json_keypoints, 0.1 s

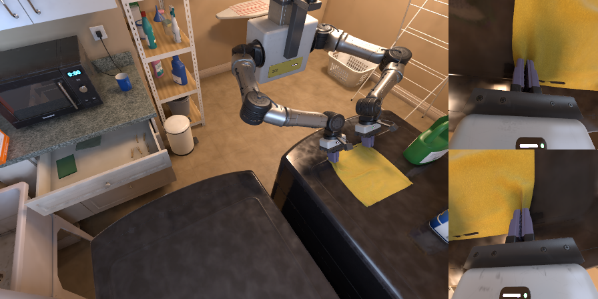R 610 -78 287, 50 -1 -86, -1 -100 0, 2. L 611 119 287, 50 0 -86, 0 -100 -1, 4. Base. Camera 945 -728 1088, -57 24 -78, 42 91 -3
{"right": {"points": [549.4, -77.0, 390.3, 609.7, -66.9, 286.5, 609.5, -88.7, 286.5]}, "left": {"points": [550.6, 118.4, 390.2, 611.0, 106.7, 286.5, 611.1, 130.7, 286.7]}, "base": [0.0, 0.0, 0.000]}

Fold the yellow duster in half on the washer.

{"right": {"points": [548.4, -77.0, 387.4, 608.4, -67.7, 283.5, 608.3, -87.7, 283.5]}, "left": {"points": [550.1, 119.5, 388.3, 610.2, 108.9, 284.5, 610.3, 128.9, 284.5]}, "base": [0.0, 0.1, 0.000]}
